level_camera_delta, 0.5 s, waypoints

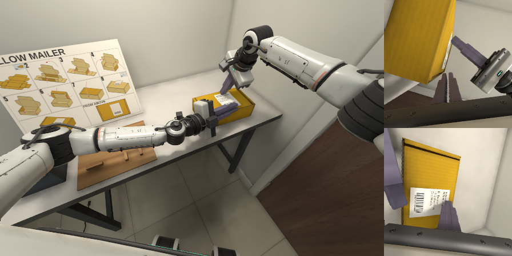R 139 374 545, -15 91 39, -33 -42 84, 0. L 160 367 430, 81 10 57, -15 -92 37, 6. Base. Head 9 49. Camera 1210, 0 75 66, 100 0 0

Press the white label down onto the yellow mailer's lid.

R502506496499500500500 L518532482491500519502 B500500500 E499500
